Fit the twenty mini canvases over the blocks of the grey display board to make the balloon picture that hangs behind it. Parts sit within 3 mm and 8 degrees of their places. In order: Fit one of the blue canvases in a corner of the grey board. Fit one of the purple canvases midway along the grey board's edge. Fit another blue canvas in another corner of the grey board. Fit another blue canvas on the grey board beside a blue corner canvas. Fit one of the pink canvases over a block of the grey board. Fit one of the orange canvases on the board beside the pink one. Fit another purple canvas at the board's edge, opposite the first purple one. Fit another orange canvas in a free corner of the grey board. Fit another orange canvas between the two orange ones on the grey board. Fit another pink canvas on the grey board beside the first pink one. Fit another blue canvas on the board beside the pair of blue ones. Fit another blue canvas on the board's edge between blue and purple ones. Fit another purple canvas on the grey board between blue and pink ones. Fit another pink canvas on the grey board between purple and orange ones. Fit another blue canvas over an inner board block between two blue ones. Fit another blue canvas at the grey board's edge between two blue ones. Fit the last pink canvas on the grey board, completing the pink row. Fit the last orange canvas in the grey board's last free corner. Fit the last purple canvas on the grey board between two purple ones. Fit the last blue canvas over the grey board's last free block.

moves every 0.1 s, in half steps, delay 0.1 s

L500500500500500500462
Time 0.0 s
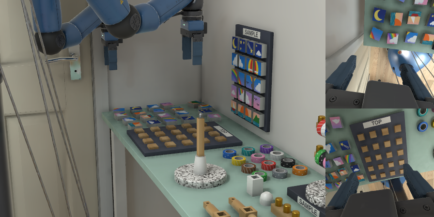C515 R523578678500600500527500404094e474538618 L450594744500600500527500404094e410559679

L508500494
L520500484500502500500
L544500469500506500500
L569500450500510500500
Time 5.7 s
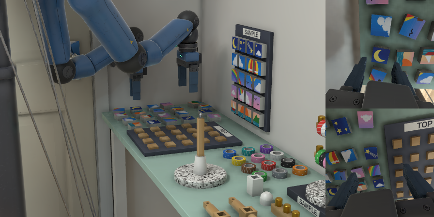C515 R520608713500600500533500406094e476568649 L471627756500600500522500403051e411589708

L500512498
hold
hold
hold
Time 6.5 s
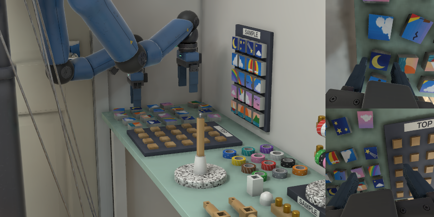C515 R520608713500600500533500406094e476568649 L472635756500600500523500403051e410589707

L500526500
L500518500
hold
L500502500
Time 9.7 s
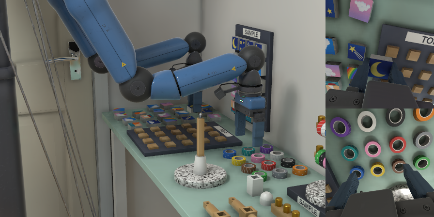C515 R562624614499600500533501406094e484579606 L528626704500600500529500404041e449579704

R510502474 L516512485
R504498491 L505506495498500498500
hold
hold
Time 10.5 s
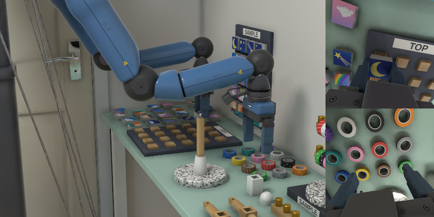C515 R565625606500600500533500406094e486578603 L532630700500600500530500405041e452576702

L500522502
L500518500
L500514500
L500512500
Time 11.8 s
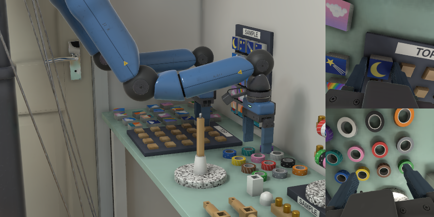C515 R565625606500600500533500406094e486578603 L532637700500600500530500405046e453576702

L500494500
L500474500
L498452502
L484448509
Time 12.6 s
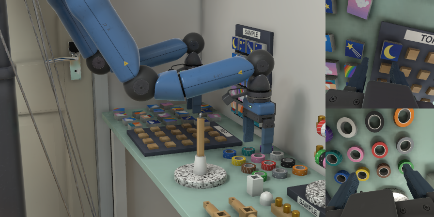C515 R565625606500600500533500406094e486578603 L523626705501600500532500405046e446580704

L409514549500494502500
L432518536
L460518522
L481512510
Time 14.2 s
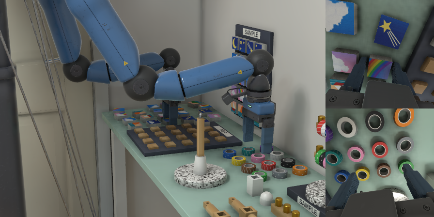C515 R565625606500600500533500406094e486578603 L505640715500600500535500406054e426587706

L500498500500500500460
L498500500500500500460
L500500500500500500460
L500500500500500500460
L500498500500500500490
L500498500500500500490
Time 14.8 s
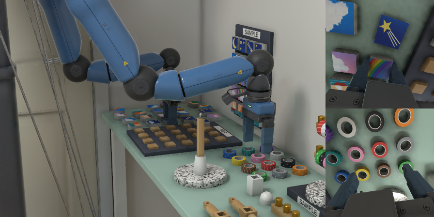C515 R565625606500600500533500406094e486578603 L505640715500600500535500406041e426587706

L500496500500500500490
L500476500
L500454500500502500500
L499438496500510500500
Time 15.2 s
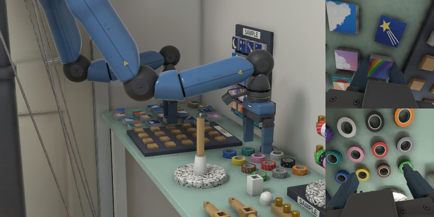C515 R565625606500600500533500406094e486578603 L505637715500600500535500406041e426587706

L498432489500520500500
L500452480500538500500
L501478469500558500500
L500494463500572500500
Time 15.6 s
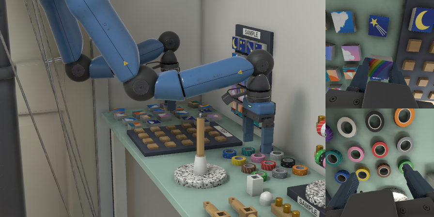C515 R565625606500600500533500406094e486578603 L505625712500600500513500401041e427587705

L501500459500580500500
L501500457500582500500
L501500459500584500500
L501500459500584500500
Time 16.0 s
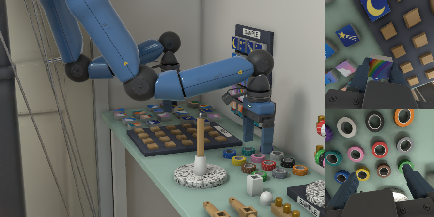C515 R565625606500600500533500406094e486578603 L505625703500600500455500411041e428587704

L501500459500582500500
L501506461500576500500
L501514467500566500500
L501518478500548500500
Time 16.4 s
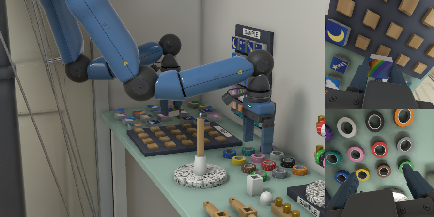C515 R565625606500600500533500406094e486578603 L505626694500600500412500452041e428586702

L499516485500528500500
L499510494500512500500
L500502498500504500500
hold
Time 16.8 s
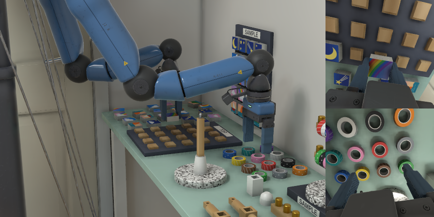C515 R565625606500600500533500406094e486578603 L506629692500600500405500470041e428586701

hold
L498512502
L497524503
L498526502
L498522500
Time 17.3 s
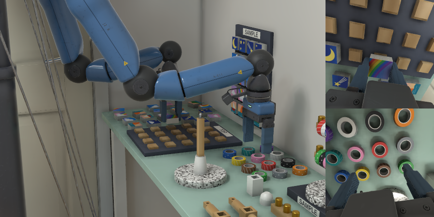C515 R565625606500600500533500406094e486578603 L505631692500600500405500470041e427587701

L498520500
L500516500
L500512500
L498510500
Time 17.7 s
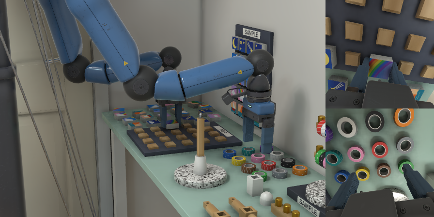C515 R565625606500600500533500406094e486578603 L505636692500600500405500470041e427587701

hold
hold
L500500500
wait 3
L500500500500500500510
L500500500500500500505
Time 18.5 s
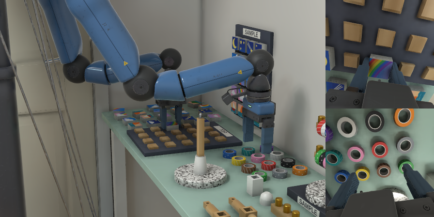C515 R565625606500600500533500406094e486578603 L505637692500600500405500470041e427587701

hold
hold
L500490500
L498468500
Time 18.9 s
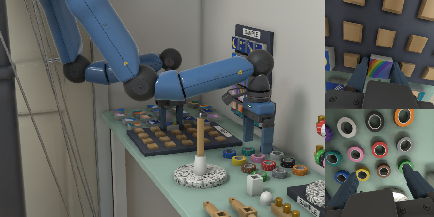C515 R565625606500600500533500406094e486578603 L505637692500600500405500470046e427587701

L495450503
L489450512
L478462524500498500500
L462482541500496500500
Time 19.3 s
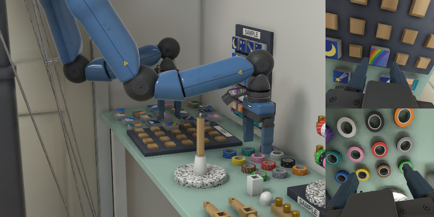C515 R565625606500600500533500406094e486578603 L504627693500600500405500470046e427587701

L453498555500494500500
L450510558500494500500
L456516551500496500500
L467518536
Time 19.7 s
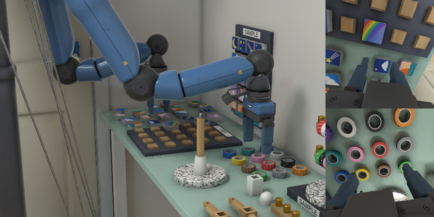C515 R565625606500600500533500406094e486578603 L494627705500600500406500466046e417588703

L482516518502498502500
L494508507
hold
hold
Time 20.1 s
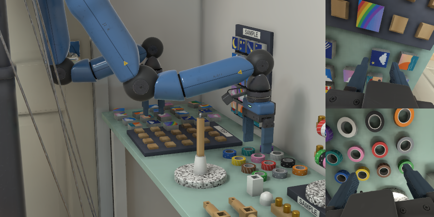C515 R565625606500600500533500406094e486578603 L490630709500600500406500465046e413589704

hold
L498516502500500500510
L497532503
L498540502
L500538500
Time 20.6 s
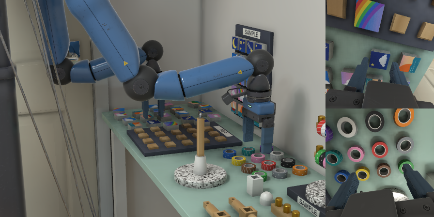C515 R565625606500600500533500406094e486578603 L490633709499600500406500465046e412589704

L500528500
L500516500
L498508500
hold
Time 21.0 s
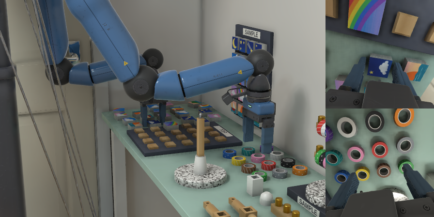C515 R565625606500600500533500406094e486578603 L490640709499600500406500465056e411589704

hold
hold
L500498500500500498460
L500500500500500498460
L500500500500500500460
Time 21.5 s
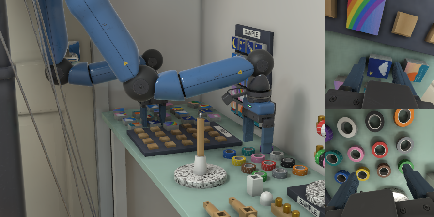C515 R565625606500600500533500406094e486578603 L490640709500600500406500465056e410589704

hold
hold
L500500500500500500460
L500500500500500500490
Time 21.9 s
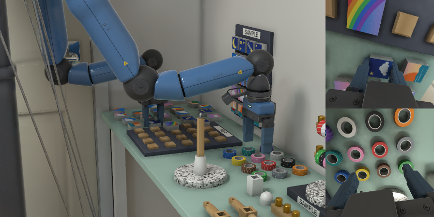C515 R565625606500600500533500406094e486578603 L490640709500600500406500465041e410589704

L500500500500500500490
L500488500500500500490
L500466500
L505444495
L516430485
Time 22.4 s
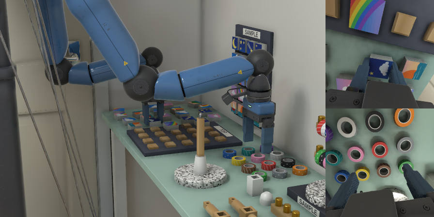C515 R565625606500600500533500406094e486578603 L490637709500600500406500465041e411589704

L536440469
L557466447500502502500
L577488429
L590498420498502500500
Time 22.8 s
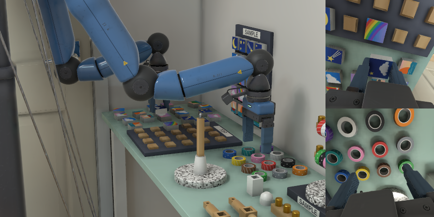C515 R565625606500600500533500406094e486578603 L497625702500600501406500465041e421588703

L597500413498504498500
L598498411
L596498411
L598498411498502500500
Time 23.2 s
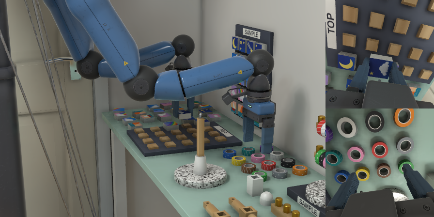C515 R565625606500600500533500406094e486578603 L518625684500600501405500467041e441582697

L595504417498504500500
L585510423
L567516439500502498500
L544516461
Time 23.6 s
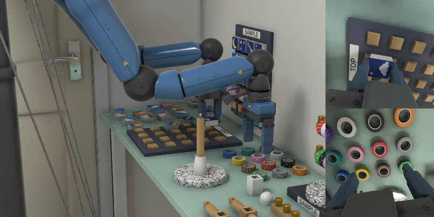C515 R565625606500600500533500406094e486578603 L539626666499600500405499469041e462568687

L523512481
L507506495498500498500
hold
L500500502
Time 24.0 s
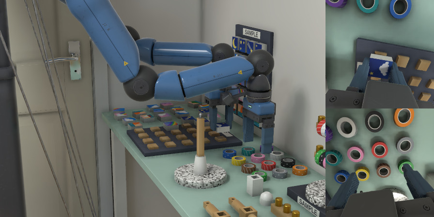C515 R565625606500600500533500406094e486578603 L545628660500600500405500470041e469561684

hold
L502506500
L502518500500502500500
L500526500
